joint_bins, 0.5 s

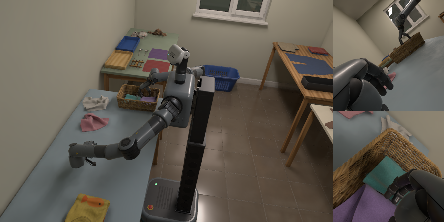R joints -47 65 20 126 58 -53 13, 344 -478 895, -20 -2 -98, 98 3 -20, 49, tips 17 15 123, 27 80 125, 6 81 124, -16 81 121. L joints 39 63 -55 70 153 -71 -105, 524 239 878, 2 -54 -84, -3 84 -54, 40, tips 17 -19 124, 26 -75 124, 6 -75 125, -15 -75 121. Torso joints 712. Base. Camera -18 1423 2098, 7 -82 -57, -98 -15 9

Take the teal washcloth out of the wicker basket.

132 126 117 122 121 134 128 132 128 127 128 128 128 128 128 128 128 128 128 128 128 128 128 128 128 128 128 106 128 128 128 128 128 128 128 128 128 128 128 128 128 128 128 128
